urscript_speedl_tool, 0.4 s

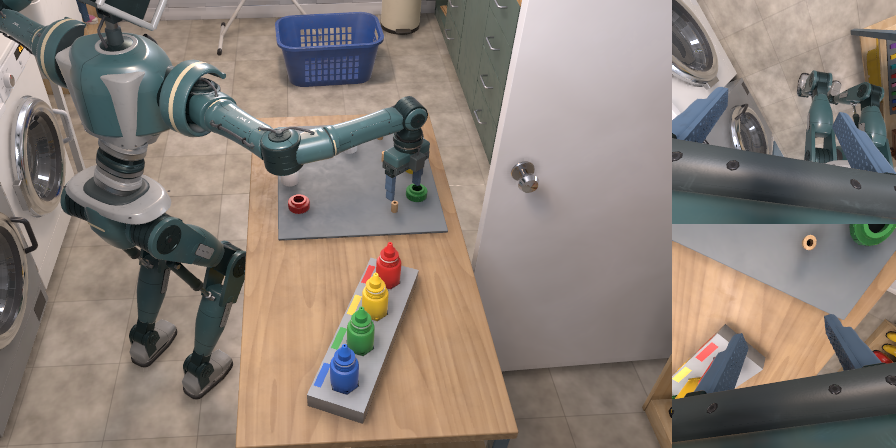R 162 1056 1273, -1 100 -3, 75 3 66, 81. L -711 940 1912, 0 100 1, 85 0 -52, 110. Base. Camera 2017, 0 68 73, 100 0 0

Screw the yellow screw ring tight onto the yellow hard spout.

speedl(in_tool([0.137, 0.193, 0.061, -0.01, -0.01, -0.71]), a=5) # right
rq_move(67) # right
speedl(in_tool([0.000, 0.000, 0.000, 0.00, 0.00, 0.00]), a=5) # left
rq_move(0) # left
set_base([0.000, 0.000, 0.000])
